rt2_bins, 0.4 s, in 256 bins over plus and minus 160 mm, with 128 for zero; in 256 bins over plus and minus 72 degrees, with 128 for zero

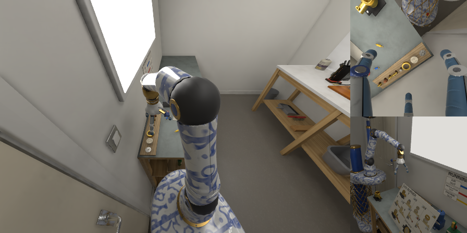R 468 28 258, 0 0 -100, 8 100 0, 142, tips 0 -81 147, 71 41 147, -71 41 147. Base. Camera 13 117 759, 64 -29 -71, -42 -91 0

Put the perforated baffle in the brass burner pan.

0 126 134 116 128 128 127 47 128 139 128 117 122 128 139 122 128 128 128 128
